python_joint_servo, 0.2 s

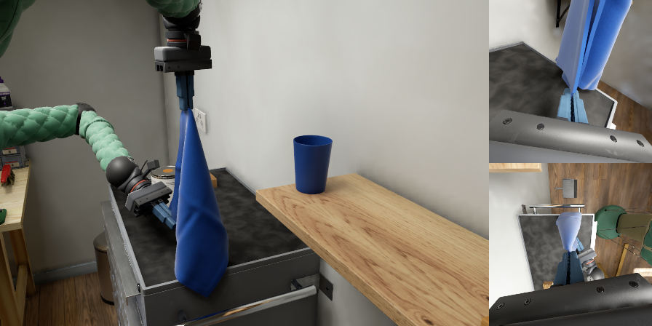R joints 145 31 -121 111 -47 79 140, 628 -65 1355, 0 -1 -100, -98 -22 0, 2. L joints 81 53 -96 138 -148 33 52, 596 -3 1047, 44 -78 -45, -87 -49 0, 3. Torso joints 705. Camera 387 -941 1529, 37 87 -33, 92 -40 -1
right.servo_j([2.530, 0.535, -2.112, 1.933, -0.817, 1.381, 2.440])
right.gripper.move(0.002)
left.servo_j([1.414, 0.918, -1.674, 2.401, -2.590, 0.574, 0.904])
left.gripper.move(0.003)
torso.move(0.705)

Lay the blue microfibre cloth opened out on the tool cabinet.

right.servo_j([2.520, 0.538, -2.102, 1.932, -0.838, 1.384, 2.387])
right.gripper.move(0.000)
left.servo_j([1.489, 0.935, -1.716, 2.399, -2.499, 0.574, 0.836])
left.gripper.move(0.000)
